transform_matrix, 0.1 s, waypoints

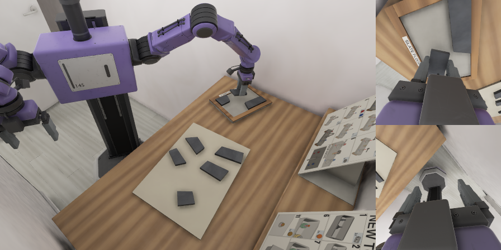R 446 -155 1073, 0 0 -100, 0 -100 0, 94. L 163 697 855, 0 0 -100, 98 -20 0, 45. Base. Camera 953 143 1564, -65 21 -73, 30 95 2
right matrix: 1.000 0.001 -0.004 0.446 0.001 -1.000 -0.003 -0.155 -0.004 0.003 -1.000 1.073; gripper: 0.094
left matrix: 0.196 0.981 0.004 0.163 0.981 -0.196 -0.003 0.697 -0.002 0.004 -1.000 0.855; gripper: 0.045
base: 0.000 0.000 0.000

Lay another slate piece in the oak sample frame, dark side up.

right matrix: 1.000 0.005 -0.007 0.446 0.005 -1.000 0.001 -0.156 -0.007 -0.001 -1.000 1.074
left matrix: -0.194 0.981 0.004 0.118 0.981 0.194 -0.002 0.756 -0.002 0.004 -1.000 0.847; gripper: 0.035
base: 0.000 0.000 -0.001
